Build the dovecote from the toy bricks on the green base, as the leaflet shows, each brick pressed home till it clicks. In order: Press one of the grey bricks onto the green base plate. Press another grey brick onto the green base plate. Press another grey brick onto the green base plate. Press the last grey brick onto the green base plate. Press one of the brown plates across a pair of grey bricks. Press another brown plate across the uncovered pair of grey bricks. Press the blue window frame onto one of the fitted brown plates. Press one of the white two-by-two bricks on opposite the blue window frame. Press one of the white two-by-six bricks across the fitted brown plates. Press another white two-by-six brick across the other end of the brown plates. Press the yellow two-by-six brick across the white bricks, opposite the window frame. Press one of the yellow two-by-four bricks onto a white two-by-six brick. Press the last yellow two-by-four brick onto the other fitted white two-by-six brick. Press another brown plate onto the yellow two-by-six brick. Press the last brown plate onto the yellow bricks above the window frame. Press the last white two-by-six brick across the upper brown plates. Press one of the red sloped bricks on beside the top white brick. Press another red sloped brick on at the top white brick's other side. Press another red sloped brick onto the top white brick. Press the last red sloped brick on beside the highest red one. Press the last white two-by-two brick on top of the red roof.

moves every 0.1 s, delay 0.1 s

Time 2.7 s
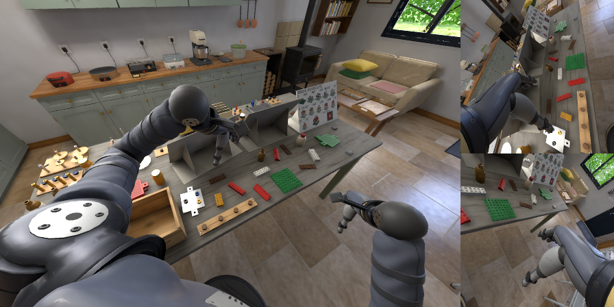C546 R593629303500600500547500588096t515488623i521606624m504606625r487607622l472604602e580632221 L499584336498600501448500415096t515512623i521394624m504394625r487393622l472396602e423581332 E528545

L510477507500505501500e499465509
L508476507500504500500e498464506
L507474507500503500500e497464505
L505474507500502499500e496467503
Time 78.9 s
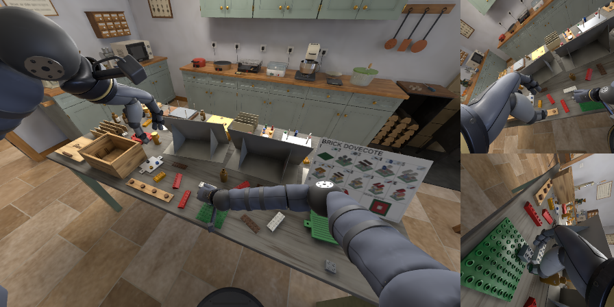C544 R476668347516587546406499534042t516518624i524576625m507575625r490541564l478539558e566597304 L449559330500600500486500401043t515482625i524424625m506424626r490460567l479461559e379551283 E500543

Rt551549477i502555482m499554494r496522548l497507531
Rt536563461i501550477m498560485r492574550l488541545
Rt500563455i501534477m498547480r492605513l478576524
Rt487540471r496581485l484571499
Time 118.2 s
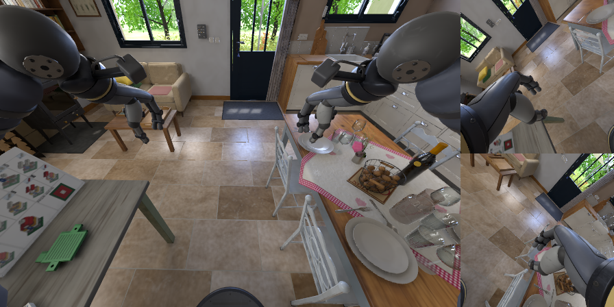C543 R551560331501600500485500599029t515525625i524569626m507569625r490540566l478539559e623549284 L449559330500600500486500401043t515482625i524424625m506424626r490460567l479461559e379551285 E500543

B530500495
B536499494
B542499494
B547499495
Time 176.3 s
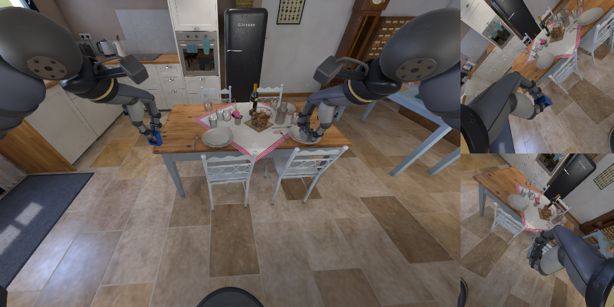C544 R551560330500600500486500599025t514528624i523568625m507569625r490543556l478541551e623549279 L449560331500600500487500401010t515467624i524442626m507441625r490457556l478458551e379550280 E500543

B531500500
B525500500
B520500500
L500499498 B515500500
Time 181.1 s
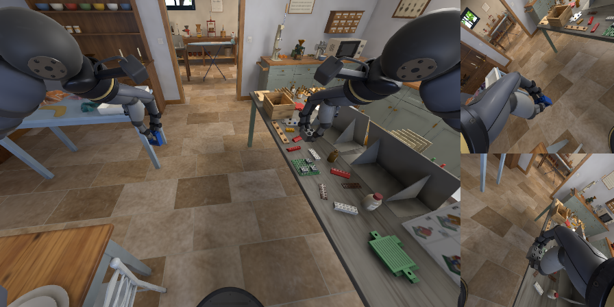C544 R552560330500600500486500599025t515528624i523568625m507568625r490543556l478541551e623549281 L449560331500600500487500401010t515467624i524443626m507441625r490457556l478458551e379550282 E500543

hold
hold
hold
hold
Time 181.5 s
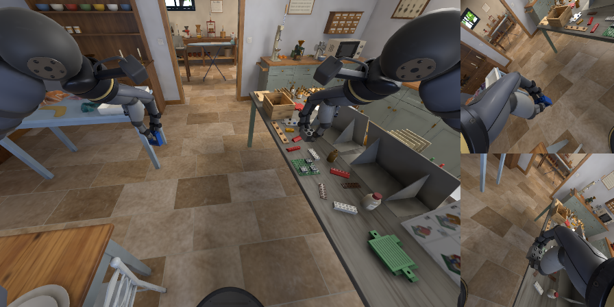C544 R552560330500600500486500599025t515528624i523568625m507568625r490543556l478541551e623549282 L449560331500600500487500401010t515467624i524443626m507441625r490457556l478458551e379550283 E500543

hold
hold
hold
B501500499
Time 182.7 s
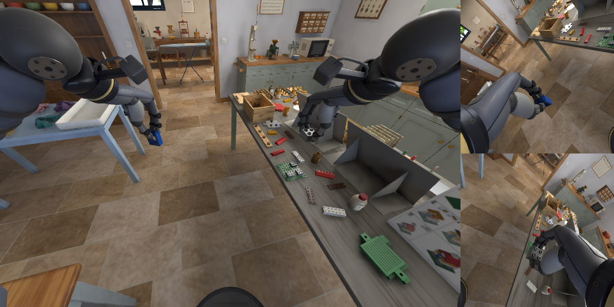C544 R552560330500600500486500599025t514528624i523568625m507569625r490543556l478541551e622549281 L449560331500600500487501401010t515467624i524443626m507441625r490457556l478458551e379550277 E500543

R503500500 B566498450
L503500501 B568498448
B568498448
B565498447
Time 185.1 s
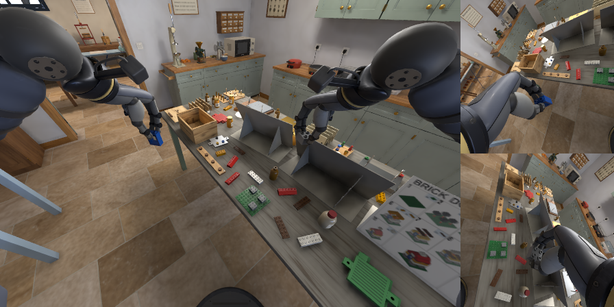C544 R549565331500600500483500599025t514528624i523568625m506568625r490543556l478541551e623550282 L449560331500600500487500401010t515467624i524443625m506441625r490457556l478458551e379550283 E500543

R477555513501492499500
R476559514501491499500t505533487
R476560514502491500500e492526507
R477560514502492500500
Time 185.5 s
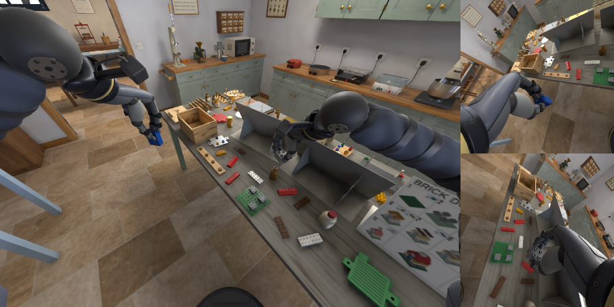C544 R538592338501600501470499595025t515528624i523568625m506568625r490543556l478541551e619563286 L449559331500600500487500401010t515467624i524443625m506441625r490457556l478458551e379550283 E500543

R477560514501492500500
R477560514501491500500
R477561514502491499500
R477561513502492499500e483528507
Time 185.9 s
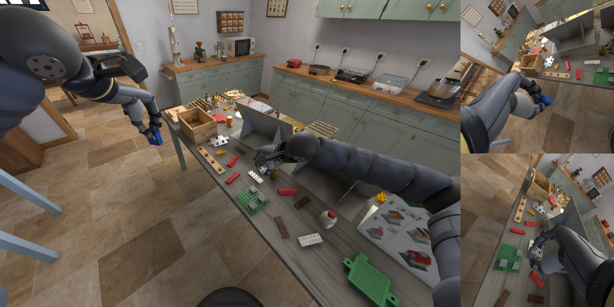C544 R529617344502600502458499591025t515528624i523568625m506568625r490543556l478541551e613576290 L449559331500600500487500401010t515467624i524443625m506441625r490457556l478458551e379550283 E500543

R477561513501492500500e481526507
R478561513501491500500e479527506
R479561513502491499500e478528505
R481559512502492499500e477526504
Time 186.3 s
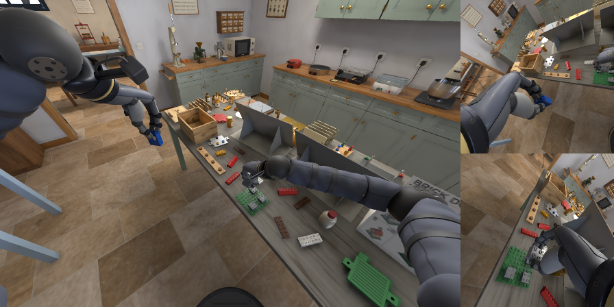C544 R520640348502600503448499585025t515528624i523568625m506568625r490543556l478541551e607585293 L449560331500600500487500401010t515467624i524443625m506441625r490457556l478458551e379550283 E500543

R484555510501493500500e478524503
R490546507501494500500e483519501
R496535504
R499518502501499500500
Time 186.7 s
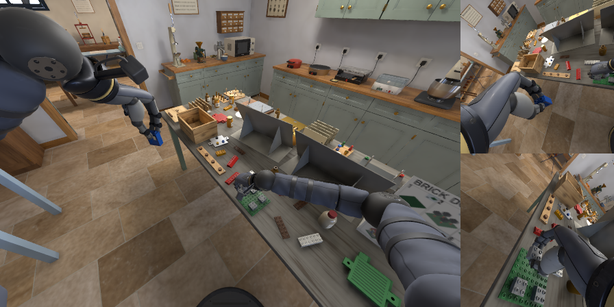C544 R514662352503600504440499580025t515528624i523568625m506568625r490543556l478541551e598594294 L449560331500600500487500401010t515467624i524443625m506441625r490457556l478458551e379550283 E500543

R500507500501499500500
hold
hold
hold
hold
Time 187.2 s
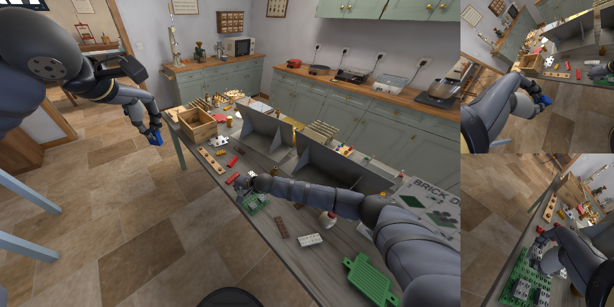C544 R514665352503600505439498579025t515528624i523568625m506568625r490543556l478541551e596597293 L449560331500600500487500401010t515467624i524443625m506441625r490457556l478458551e379550283 E500543

R501499500
hold
R501499501
hold
hold
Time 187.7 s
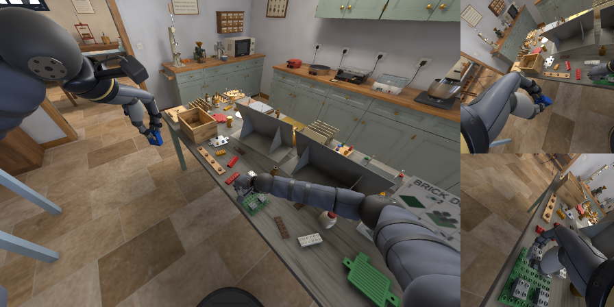C544 R514665353503600505439498579025t515528624i523568625m506568625r490543556l478541551e596597293 L449560331500600500487500401010t515467624i524443625m506441625r490457556l478458551e379550283 E500543

hold
R505502500
R509505500
R509509499
R505512499501500500500
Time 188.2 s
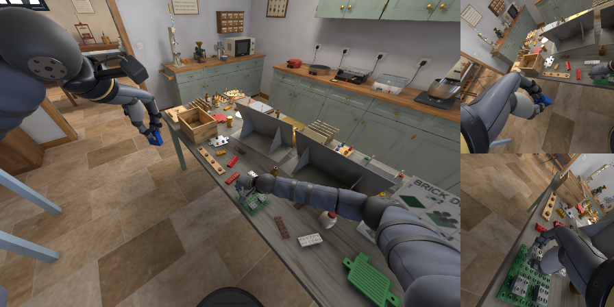C544 R517667353503600505439498579025t515528624i523568625m506568625r490543556l478541551e598597292 L449560331500600500487500401010t515467624i524443625m506441625r490457556l478458551e379550283 E500543

R502513500
R500511501
R500509500
R500506500
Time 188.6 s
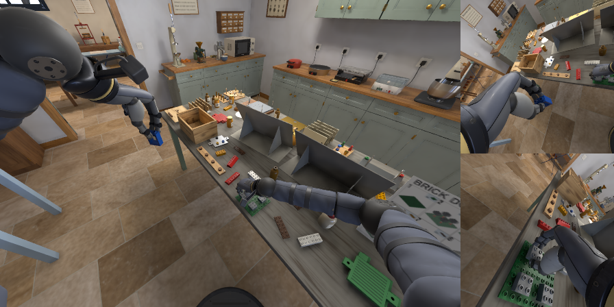C544 R518671353503600506439497579025t515528624i523568625m506568625r490543556l478541551e597599291 L449560331500600500487500401010t515467624i524443625m506441625r490457556l478458551e379550283 E500543

R500503500
hold
hold
hold
R500505500
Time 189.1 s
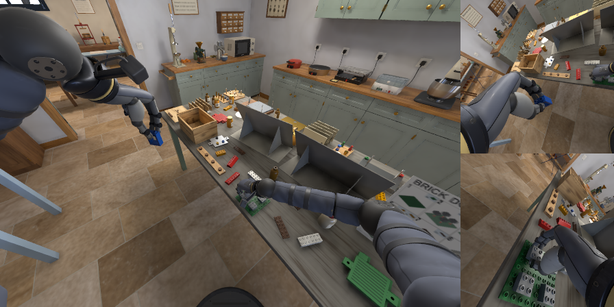C544 R518672353503600506439497579025t515528624i523568625m506568625r490543556l478541551e597600291 L449560331500600500487501401010t515467624i524443625m506441625r490457556l478458551e379550283 E500543

R500509500
R500512500i499483495
R501513500
Rt504534486i498483495m499485494
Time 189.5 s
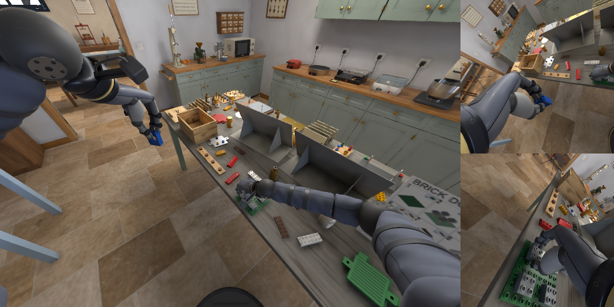C543 R517673354503600507439496579025t515527624i524568625m506568625r490543556l478541551e596600292 L449559331500600501487501401010t515467624i524443625m506441625r490457556l478458551e379551284 E500543

hold
R501511500
R501508500
R501505500
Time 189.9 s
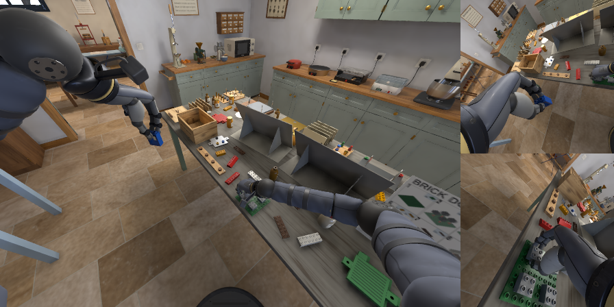C543 R517673354503600506439497579025t514527624i523568625m506568624r490543556l478541551e596600292 L449559331500600501487501401010t515467624i524443625m506441625r490457556l478458551e379551284 E500543

R501502500
hold
hold
hold
R501500500t502518495i499491498m500492498
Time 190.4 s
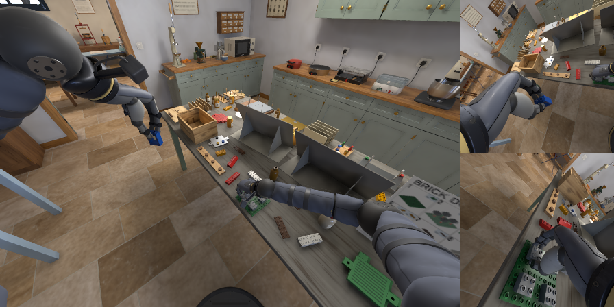C544 R517673353503600506439497579025t514527624i523568625m506568624r490543556l478541551e596600291 L449559331500600500487501401010t515467624i524443625m506441625r490457556l478458551e379550283 E500543

R500499500t500499500i500499500m500499500
R500499500t500498500i500501500m500501500
Rt500498500i500503500m500502500
R500498500t500498500i500504500m500504500
R500495500t500492500i500507500m500508500r500499502l500499501
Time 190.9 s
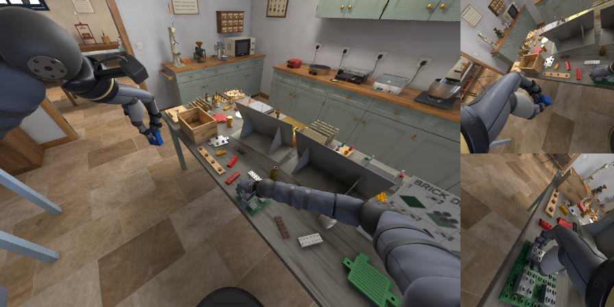C544 R518673353503600506439497579031t514524624i523570625m506570625r490543556l478541551e597600291 L449559331500600500487500401010t515467624i524443625m506441625r490457556l478458551e379550283 E500543

R500488500t500493500i500504500m500506500r500496504l501498505
R500482500t501496500m500502500r500499505l500499504e506489504
R500487500r500499503l500499503
Rr500501504l500499504
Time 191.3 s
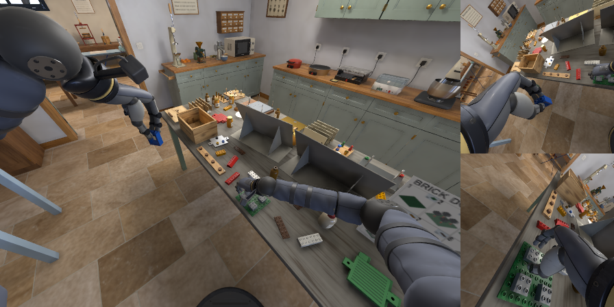C544 R517667353503600506439497579043t515518624i524575625m506576625r490541560l478540555e598597292 L449559331500600500487500401010t515467624i524443625m506441625r490457556l478458551e379550283 E500543

R501500499l501499504
Rr500501503l501500504 Lt503479493i498510497
Ri500501500r500499502l501500501
Rt515506501i501511500m500505501r500499501
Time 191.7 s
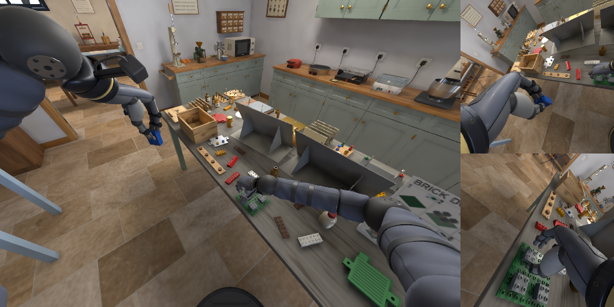C544 R518667353503600506439497579042t515518624i524575625m506575625r490542564l479539559e598597292 L449559331500600500487500401010t515467624i524442626m506441625r490457556l478458551e379550283 E500543

Rt541527493i502532496m500521503r500496515l500499504
Rt551549477i503555482m500548498r497522548l497507529
Rt536563461i502550477m499561485r491574550l488541545
Rt498564455i501534476m498548480r493605514l477575526
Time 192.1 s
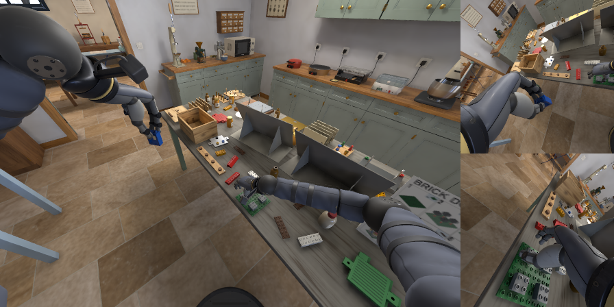C544 R518667353503600506439497579048t564552612i526620616m506611627r489546600l481541578e598597292 L449559331500600500487500401010t515467624i525442626m506441625r490457556l478458551e379550283 E500543

Rt486541469i500515486l483571500
Rt489516488i500503497m499510491r501527487l492536489
Rt498499502i496488511m500499500r501502498l498511491
Rt499485510i491459527m499457518r501475514l500496502
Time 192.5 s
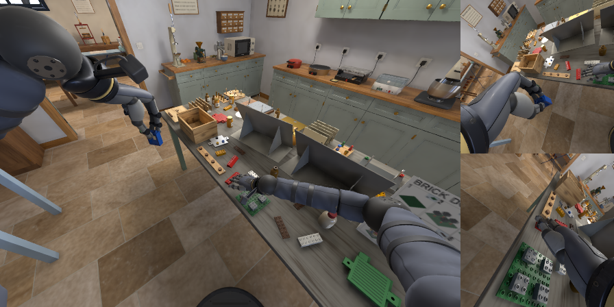C544 R518667353503600506439497579027t559602575i526641600m504648608r483638604l458614594e598597292 L449559331500600500487500401010t515467624i525442626m506441625r490457556l478458551e379550283 E500543

R500500500t489472513i491429526m500411503r503433511l507465511
Rt477460508i496423513m502407465r506409477l517431494
Rt468456497i499450501m503443453r506431452l518435468
Rt476470494r504471453l506462458 Lt503480493i497512495
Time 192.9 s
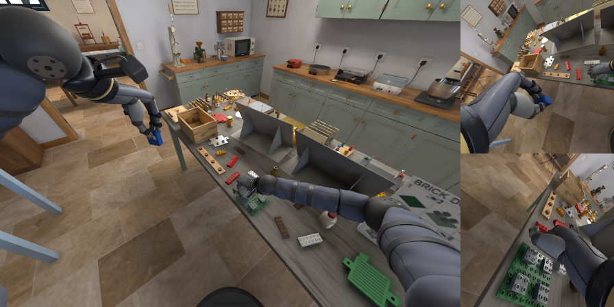C544 R518667353503600506439497579000t542569588i517564628m505550597r488553602l473560597e598597292 L449559331500600500487500401010t515467624i525442626m506441625r490457556l478458551e379550283 E500543

Rt487485494i500494498l504490476
Rt494496496i500496499m500500494r500500493l503499493
R500501500499500500500t498499498i500497499r500500498l501500496
R503504501496500502500t499499498
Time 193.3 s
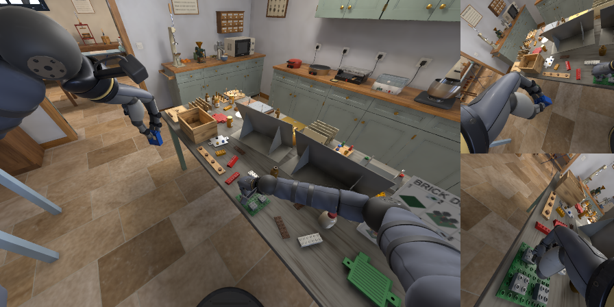C544 R518667353503600506439497579000t523545582i517549625m506544576r490540567l477538563e598597292 L449559331500600500487500401010t515467624i524442626m506441625r490457556l478458551e379550283 E500543

R505507502494500503500t499499498r500500499
R504508502496500502500t498499499
R501508501
R499508501t499500500
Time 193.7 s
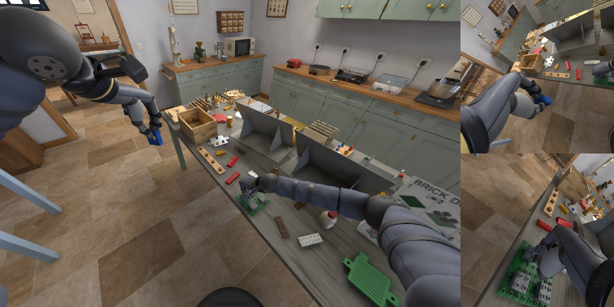C544 R519670353500600500439500579000t521544580i517547624m506544575r490540566l477538560e598596293 L449559331500600500487500401010t515467624i524442626m506441625r490457556l478458551e379550283 E500543

R500510501
R500513500
R500515500
R501515498i499506502
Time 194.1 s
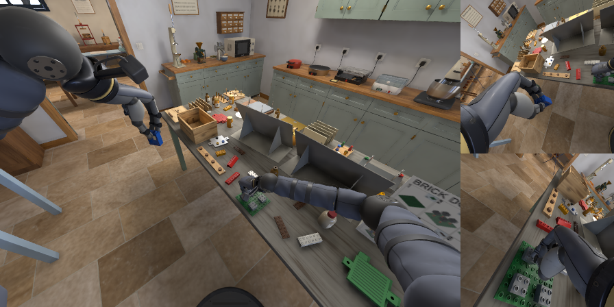C543 R518670355499600501439499579000t521544580i518542622m506544575r490540566l477538560e597597294 L449559331500600501487501401010t515467624i524442626m506441625r490457556l478458551e379550284 E500543

R502513496i498509503
R503507494i498511504
R503501493i498511504
R503495494i498510504
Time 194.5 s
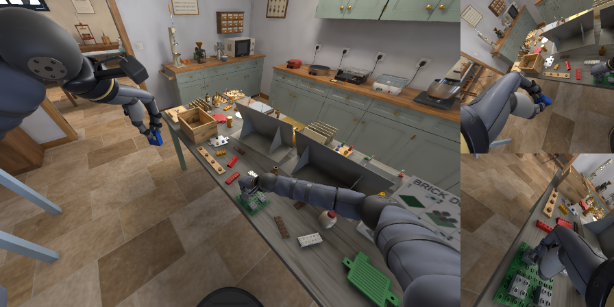C543 R518670355499600501439499579000t521544580i518543622m506544575r490540566l477538560e597597294 L449559331500600501487501401010t515467624i524442626m506441625r490457556l478458551e379551283 E500543

R501490497i498510503
R500491500i500501500
Ri501495499
Ri501497499
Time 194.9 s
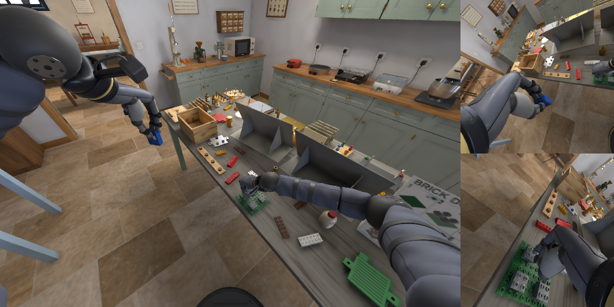C544 R519667353500600500439500579000t521544580i517552626m506544575r490540566l477538560e599595293 L449559331500600500487500401010t515467624i524442626m506441625r490457556l478458551e379550283 E500543

hold
R500497500
R500486500i500499500
R500474500e507486503
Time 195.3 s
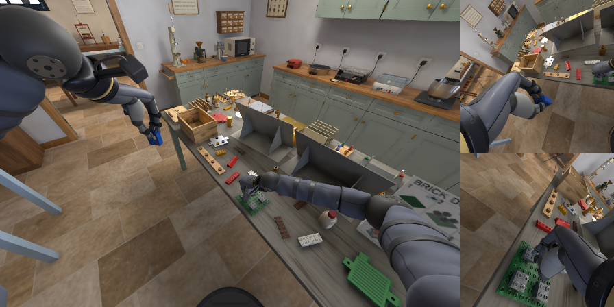C544 R519667353500600500439500579000t521544580i518548625m506544575r490540566l477538560e599595293 L449559331500600500487500401010t515467624i524442626m506441625r490457556l478458551e379550283 E500543

R500470499i500499500e507483504
R500474499
R500485500
R500495500
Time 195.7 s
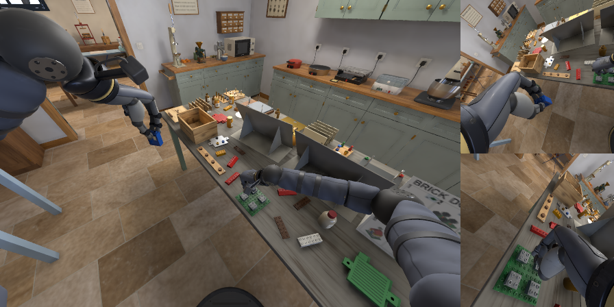C544 R519655353500600500439500579000t521544580i518548624m506544575r490540566l477538560e602589294 L449560331500600500487500401010t515467624i524442626m506441625r490457556l478458551e379551283 E500543

hold
hold
Ri500501500
Rt500500508i499509503
Rt498492529i497528504l501500500
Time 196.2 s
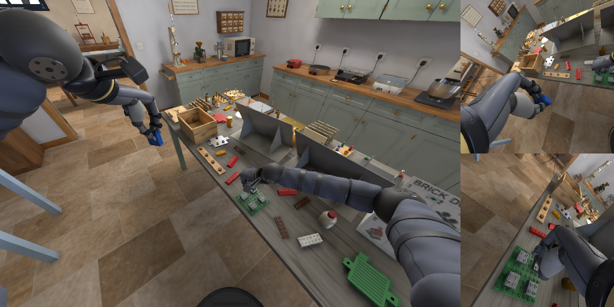C544 R519655353500600500439500579000t521544581i518547624m506544575r490540566l477538560e602589294 L449560331500600500487500401010t515467624i524442626m506441625r490457556l478458551e379551283 E500543

Rt496468543i497544503
Rt495449533i499549497
Rt496455514i500535495
Rt498472500l501501500
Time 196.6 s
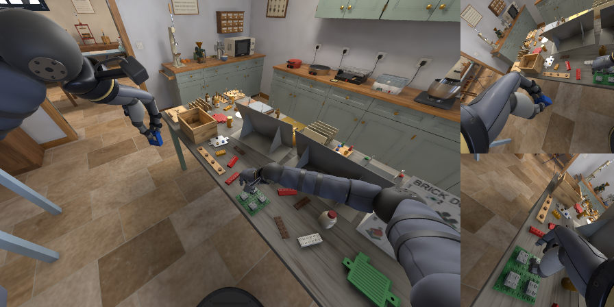C544 R519655353500600500439500579034t517516623i515588628m506544575r490540566l478538560e602589294 L449560331500600500487500401010t515467624i524442626m506441625r490457556l478458551e379551283 E500543

hold
Lt502480493i498511496
hold
R501498499500499500500t500507501i500496501
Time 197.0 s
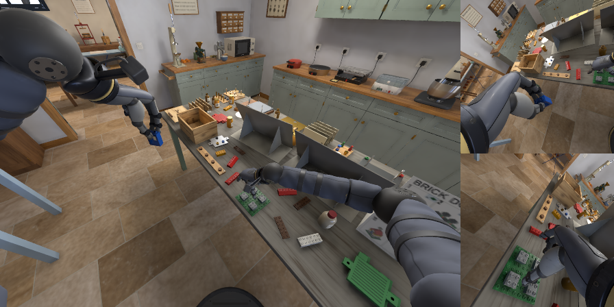C544 R519655353500600500439500579071t515489623i515605624m506544575r490540566l479539560e602589294 L449560331500600500487500401010t515467624i524442626m506441625r490457556l478458551e379551283 E500543

R507488494500493500500t500515501i500489502
R515479487500485500500t500515499i500488501
R526478478500479500500t500511494i500487495
R534483470500476500500t500511487i500489490
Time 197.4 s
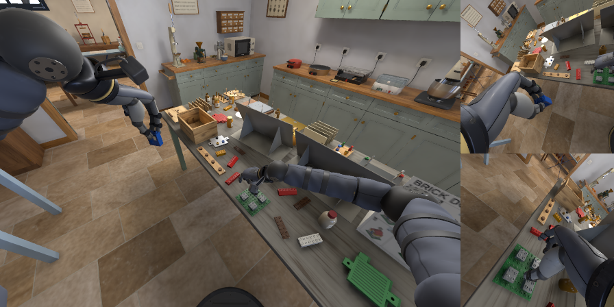C544 R523649349500600500428500569050t515504624i515593625m506544575r490540566l479539560e610582291 L449560331500600500487500401010t515467624i525442626m506441625r490457556l478458551e379551283 E500543

R539490465500474501500t501511485i501487483
R540497464499473501500t501507491i501491489
R540504464499473500500t500506497i500494498m500500499r500500499l500500499
R539510465499474500500t500503497i500499498m500500499r499500500l500499500
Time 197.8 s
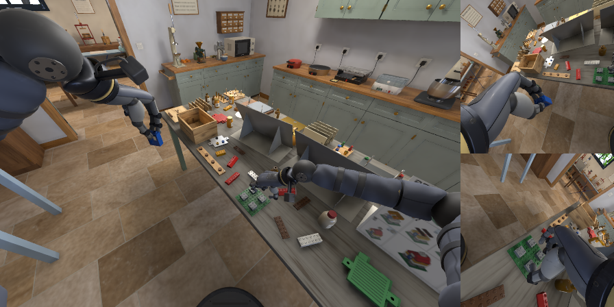C544 R537646337500600500409500542031t516515609i516578610m506544575r490540566l479539560e621577282 L449560331500600500487500401010t515467624i525442626m506441625r490457556l478458551e379551283 E500543

R536519467499474500500t499503499i500497498r500500499l500500499
R534527470499473500500t500509498i501490495m500500497r500500498l500500498
R526534476499475500500t502519493i503482491r500500497l501500497
R518538484500478500500t501498499i500503500m500500501r500500501l500500501
